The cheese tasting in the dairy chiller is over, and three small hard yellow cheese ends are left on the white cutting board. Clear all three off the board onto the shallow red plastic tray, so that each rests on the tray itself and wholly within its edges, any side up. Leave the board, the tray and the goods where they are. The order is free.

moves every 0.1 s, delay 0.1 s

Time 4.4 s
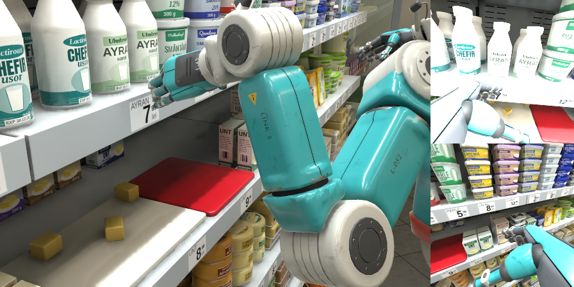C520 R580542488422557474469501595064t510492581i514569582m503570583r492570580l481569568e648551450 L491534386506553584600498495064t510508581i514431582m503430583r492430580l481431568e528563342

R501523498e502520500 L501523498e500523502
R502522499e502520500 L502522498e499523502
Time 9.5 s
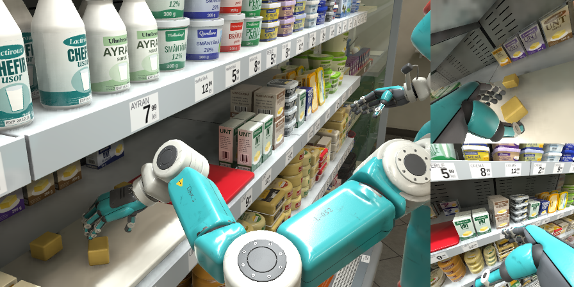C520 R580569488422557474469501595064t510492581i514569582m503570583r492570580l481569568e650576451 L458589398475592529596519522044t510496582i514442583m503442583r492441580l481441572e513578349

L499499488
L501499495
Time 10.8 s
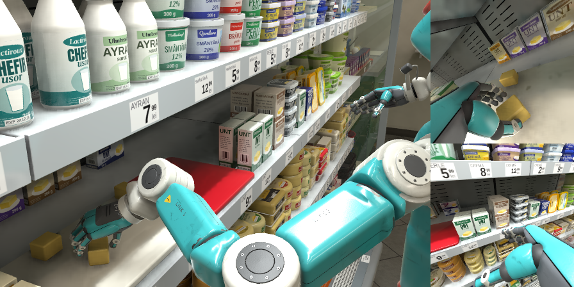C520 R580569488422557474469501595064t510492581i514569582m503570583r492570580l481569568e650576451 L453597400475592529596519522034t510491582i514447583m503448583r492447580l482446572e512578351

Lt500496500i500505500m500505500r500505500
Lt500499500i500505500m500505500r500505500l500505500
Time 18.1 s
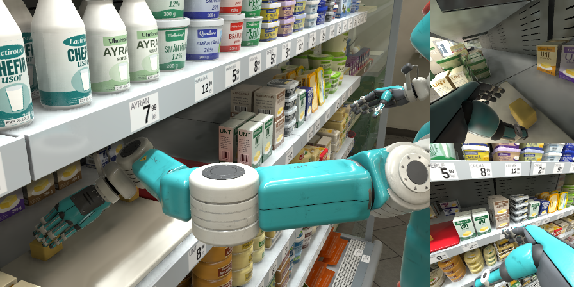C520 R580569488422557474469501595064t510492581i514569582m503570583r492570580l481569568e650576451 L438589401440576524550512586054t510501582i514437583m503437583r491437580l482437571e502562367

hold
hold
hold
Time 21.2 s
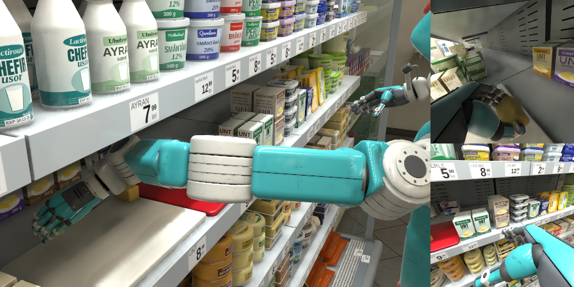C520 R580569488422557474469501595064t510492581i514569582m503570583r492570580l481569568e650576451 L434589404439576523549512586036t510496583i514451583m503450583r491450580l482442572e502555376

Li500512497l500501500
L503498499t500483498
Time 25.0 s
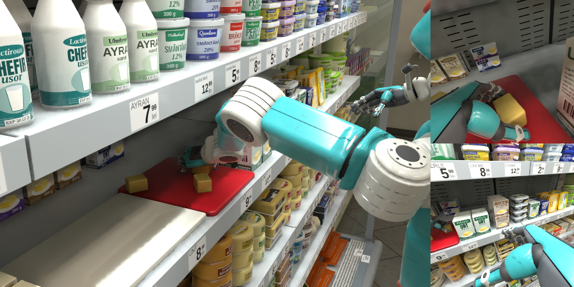C520 R581569488422557474469501595064t510492581i514569582m503570583r492570580l481569568e650576450 L490599486508576565595513473057t511505582i514437583m503439582r492439580l481438571e515548413

hold
L500498498i500501500
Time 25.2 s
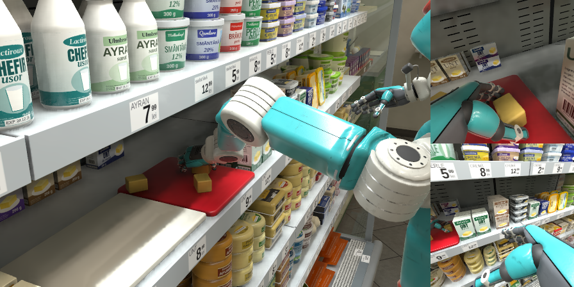C520 R581569488422557474469501595064t510492581i514569582m503570583r492570580l481569568e650576450 L490599486508576565595513473055t510501582i514436583m503437582r492437580l482439571e515548413

L500495498
L501489498
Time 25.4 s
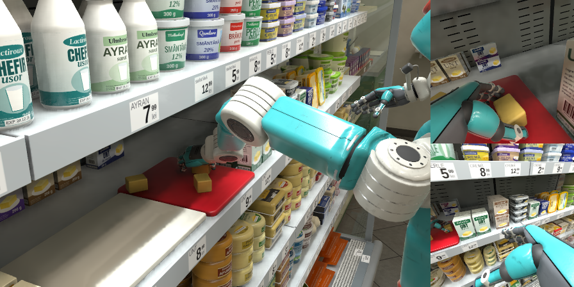C520 R581569488422557474469501595064t510492581i514569582m503570583r492570580l481569568e650576450 L490598486508576565595513473054t510501582i514437583m503437582r492437580l482439571e515547412

L502481498e501492498
L502479498e500493496
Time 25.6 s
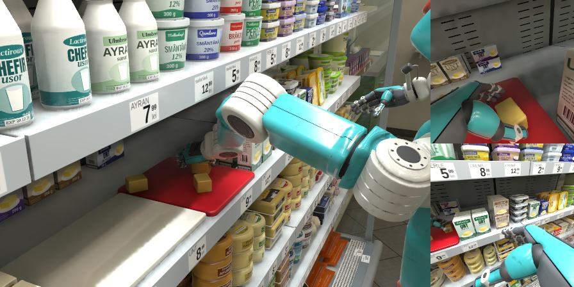C520 R581569488422557474469501595064t510492581i514569582m503570583r492570580l481569568e650576450 L490594486508576565595513473054t510501582i514437583m503437582r492437580l482439571e515545412

L501485497e500496498
L501491498e501499501
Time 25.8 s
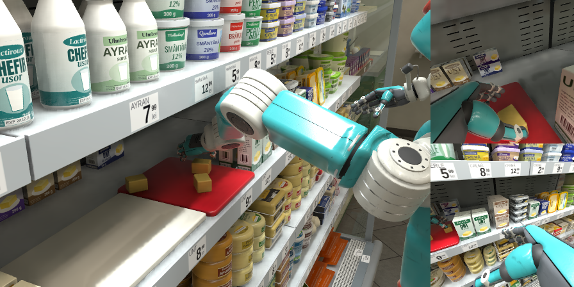C520 R581569488422557474469501595064t510492581i514569582m503570583r492570580l481569568e650576450 L490591486508576565595513473054t510501582i514437583m503437582r492437580l482439571e514544410

hold
L501499498
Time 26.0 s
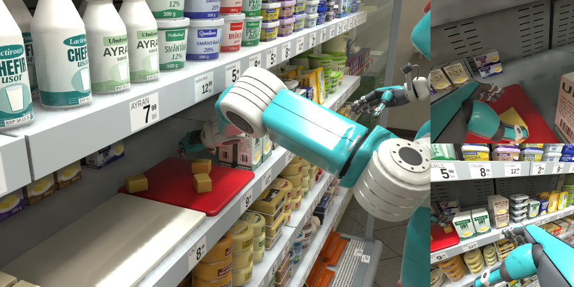C520 R581569488422557474469501595064t510492581i514569582m503570583r492570580l481569568e650576450 L490590486508576565596513473054t510501582i514437583m503437582r492437580l482439571e514544410

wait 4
L501500497
L500501497
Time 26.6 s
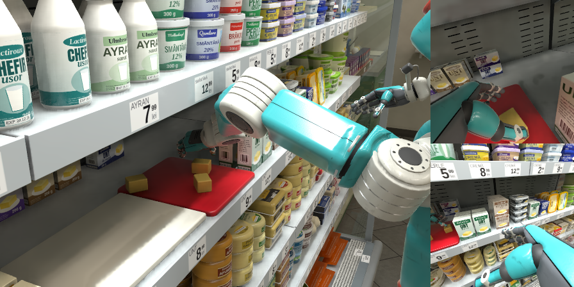C520 R581569488422557474469501595064t510492581i514569582m503570583r492570580l481569568e650576450 L490590486508576565596513473054t510501582i514437583m503437582r492437580l482439571e514544410

hold
hold
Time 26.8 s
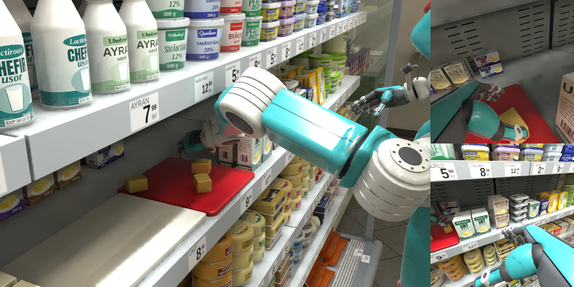C520 R581569488422557474469501595064t510492581i514569582m503570583r492570580l481569568e650576450 L489590486508576565596513473054t510501582i514437583m503437582r492437580l482439571e514544410

hold
R501500498 L502499497
R501503498e499502501 L502498497e503502503
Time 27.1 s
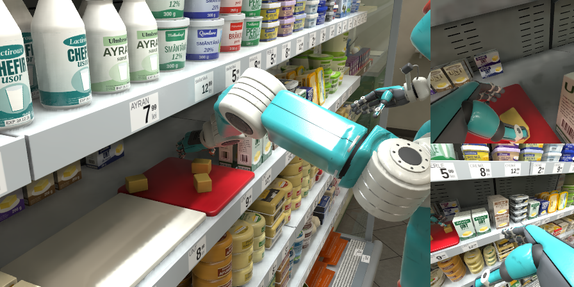C520 R581569488422557474469501595064t510492581i514569582m503570583r492570580l481569568e651576450 L489590486508576565595513473054t510501582i514437583m503437582r492437580l482439571e514544410

R501508498e499506501 Le503504502
R501511498e498511502 Le504506502
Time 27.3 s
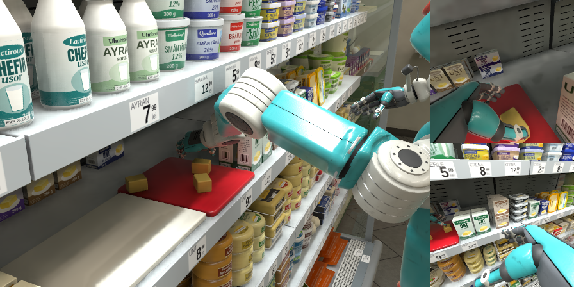C520 R581570488422557474469501595064t510492581i514569582m503570583r492570580l481569568e651577450 L489590485508576565595513473054t510501582i514437583m503437582r492437580l482439571e514544409

R500514499e498514502 L501499498e504507502
R500517499e498517502 Le505508501
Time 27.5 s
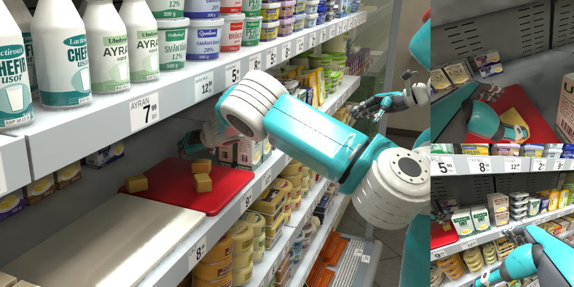C520 R581573488422557474469501595064t510492581i514569582m503570583r492570580l481569568e651580450 L489590485508576565596513473054t510501582i514437583m503437582r492437580l482439571e515545409

R501518498e498519502 Le505509501
R501519498e498520502 Le505511500
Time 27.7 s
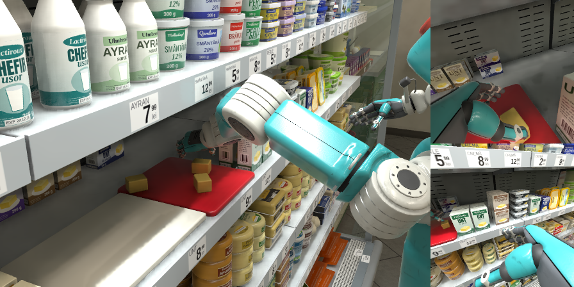C520 R580578488422557474469501595064t510492581i514569582m503570583r492570580l481569568e651584451 L489590485508576565596513473054t510501582i514437583m503437582r492437580l482439571e515547409

R501519498e498519502 Le504512500
R501518498e498518502 Le504512500
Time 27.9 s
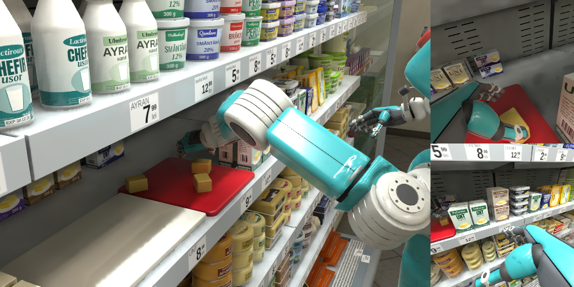C520 R581582488422557474469501595064t510492581i514569582m503570583r492570580l481569568e651588451 L489590485508576565596513473054t510501582i514437583m503437582r492437580l482439571e516549408

R501516498e498516502 L501500498e503512501
R501514499e498514502 Le502511501
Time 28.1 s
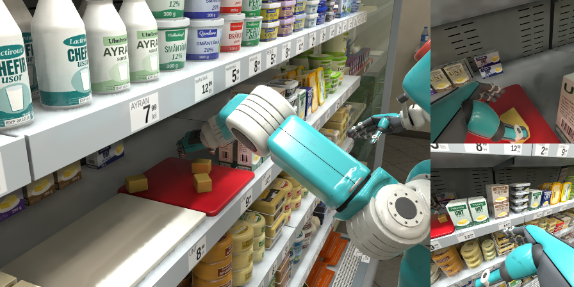C520 R581585488422557474469501595064t510492581i514569582m503570583r492570580l481569568e652591451 L489590485508576565596513473054t510501582i514437583m503437582r492437580l482439571e517551407

R500510499e498511501 Le501509502
R500506498e498507501
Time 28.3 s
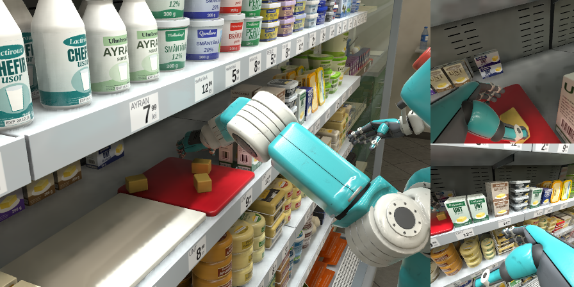C520 R581588488422557474469501595064t510492581i514569582m503570583r492570580l481569568e652594451 L489590486508576565596513473054t510501582i514437583m503437582r492437580l482439571e517552407

hold
hold
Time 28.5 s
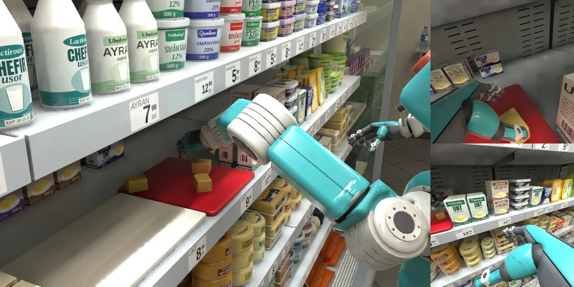C520 R581589488422557474469501595064t510492581i514569582m503570583r492570580l481569568e652594451 L489590486508576565596513473054t510501582i514437583m503437582r492437580l482439571e517553407

hold
L500501497499499500500
L497501495499497500500
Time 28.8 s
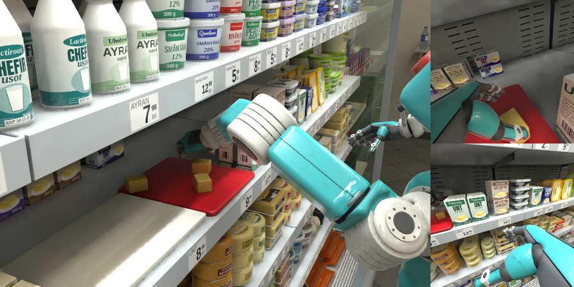C520 R581588488422557474469501595064t510492581i514569582m503570583r492570580l481569568e652594451 L489590485508576565596513473054t510501582i514437583m503437582r492437580l482439571e517553407

L491501491498493501500e496507501
L485501487496489501500e494509500
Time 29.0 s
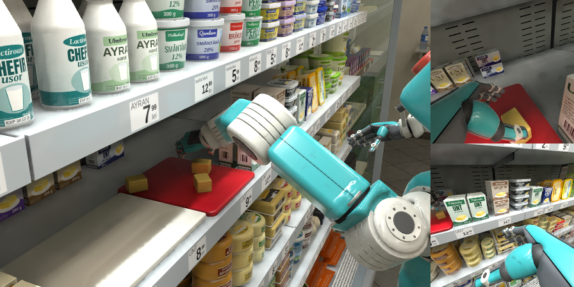C520 R581589488422557474469501595064t510492581i514569582m503570583r492570580l481569568e652594451 L488590485506577564596512476054t510501582i514437583m503437582r492437580l482439571e516554406

L480501483495485501500e494509501
L477501480494483501500e495509501
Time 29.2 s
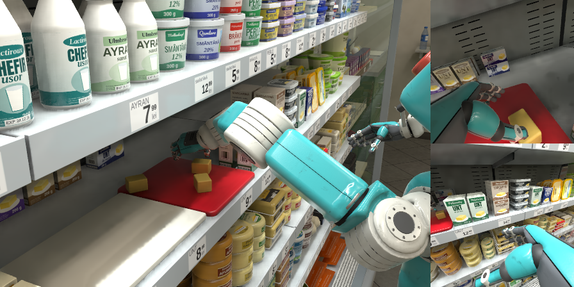C520 R581588488422557474469501595064t510492581i514569582m503570583r492570580l481569568e652594451 L484591482500579562598512485054t510501582i514437583m503437582r492437580l482439571e515555405

L477501478493482501500e495510502
L478500478493482501500e498508503
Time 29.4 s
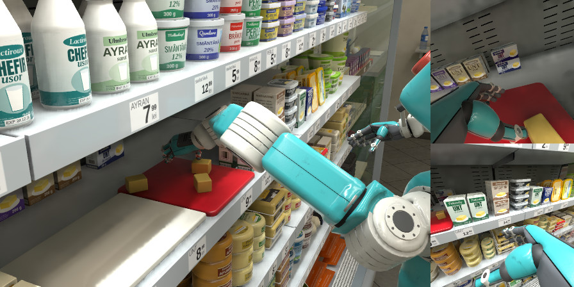C520 R580589488422557474469501595064t510492581i514569582m503570583r492570580l481569568e652594451 L479591478491582557599513497054t510501582i514437583m503437582r492437580l482439571e513557405

L480499477494482501500
L482499476494482501500
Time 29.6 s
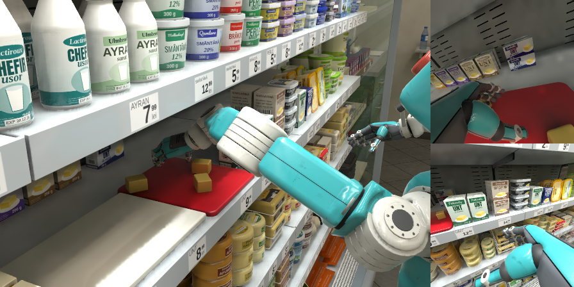C520 R580589488422557474469501595064t510492581i514569582m503570583r492570580l481569568e652594451 L473591473484584552599513509054t510501582i514437583m503437582r492437580l482439571e513557405

L483498475494482501500
L485497475493482501500
